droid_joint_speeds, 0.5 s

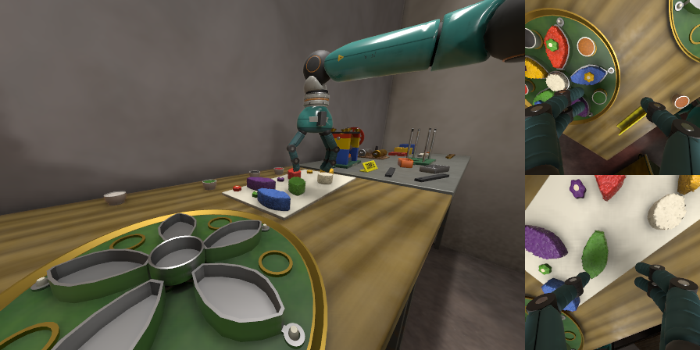R joints 103 66 -69 79 -86 91 -47, 596 -272 82, -1 2 -100, -11 -99 -2, 63, tips 0 -41 145, 12 40 147, -12 39 147. L joints 110 122 -72 139 -68 87 -73, 306 362 152, 0 1 -100, -43 -90 -1, 80, tips 0 49 146, 12 -48 147, -12 -48 147. Torso joints 390. Base. Camera 186 -25 166, 94 -26 -23, -26 -96 0

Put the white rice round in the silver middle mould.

[0.04, -0.24, -0.03, -1.05, -0.07, 0.01, -0.84, 0.49, 0.000, 0.000, 0.000, 0.000, 0.000, 0.000, 0.000, 0.000, 0.000, 0.00, 0.00, 0.00, 0.00, 0.00, 0.00, 0.00, 0.37, 0.000, 0.000, 0.000, 0.000, 0.000, 0.000, 0.000, 0.000, 0.000, 0.000, 0.000, 0.000, 0.000]
